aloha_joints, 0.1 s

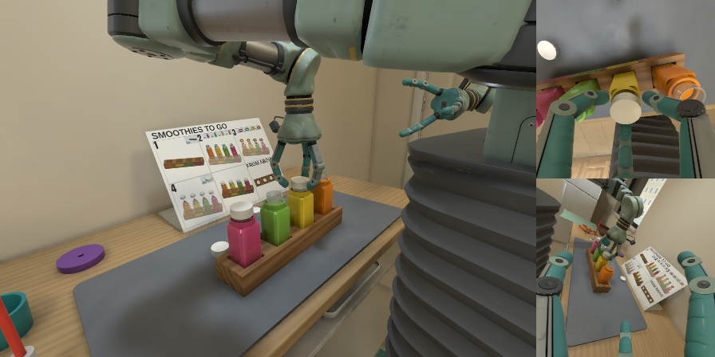R joints -50 114 18 109 10 65 119, 424 -223 288, 15 99 -8, 99 -15 1, 142, tips 0 -82 147, 71 41 147, -71 41 147. L joints 101 37 -105 118 -114 94 -1, 429 149 158, -1 0 -100, 62 -78 -1, 51, tips 0 34 147, 29 -16 146, -29 -17 146. Torso joints 371. Base. Camera -33 446 346, 86 -40 -31, -44 -90 -5
[1.771, 0.643, -1.834, 2.051, -1.983, 1.643, -0.012, 0.36, 0.000, 0.034, 0.147, 0.029, -0.016, 0.146, -0.029, -0.017, 0.146, -0.870, 1.987, 0.317, 1.910, 0.178, 1.131, 2.077, 1.00, 0.000, -0.082, 0.147, 0.071, 0.041, 0.147, -0.071, 0.041, 0.147, 0.371, 0.000, 0.000, 0.000]

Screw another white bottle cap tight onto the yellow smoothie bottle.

[1.728, 0.645, -1.778, 2.049, -2.029, 1.706, 0.500, 0.36, 0.000, 0.034, 0.147, 0.029, -0.016, 0.146, -0.029, -0.016, 0.146, -0.873, 1.987, 0.319, 1.909, 0.179, 1.132, 2.075, 1.00, 0.000, -0.082, 0.147, 0.071, 0.041, 0.147, -0.071, 0.041, 0.147, 0.372, 0.000, 0.000, 0.000]
